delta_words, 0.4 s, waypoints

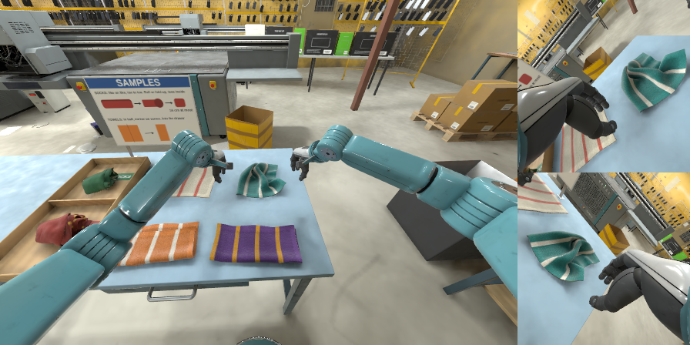R 145 424 468, -1 100 3, -26 -3 97, 37, tips 15 21 124, 21 74 125, 4 74 125. L -137 423 451, 0 100 4, -5 4 -100, 31, tips 16 -26 123, 21 -70 124, 4 -74 124. Base. Head 0 42. Camera 1383, 0 67 74, 100 0 0

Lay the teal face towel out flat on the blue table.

R left 56 down 77 away 39 tipaway 2 ccw 18 tipleft 1 open 2t500498500i500500500m500501500 L right 65 down 84 away 41 tipaway 3 cw 4 open 10t499507501i500495501m500499500 E501499
